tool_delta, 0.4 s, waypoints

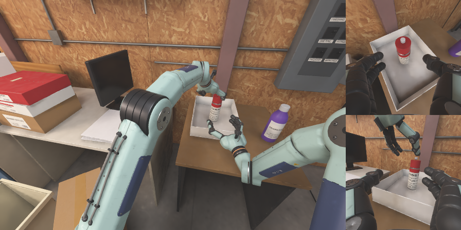R 255 463 580, -15 -10 98, 99 -2 15, 104, tips 0 -64 176, 15 63 178, -15 63 178. L 238 395 747, 45 69 56, 78 0 -63, 100, tips 0 62 176, 15 -60 178, -15 -60 178. Camera 636, 0 59 81, 100 0 0

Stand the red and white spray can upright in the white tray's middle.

R500500500500500500501t500500500i500501500m500500500 L503500482500499500501t500501500i500500500m500500500
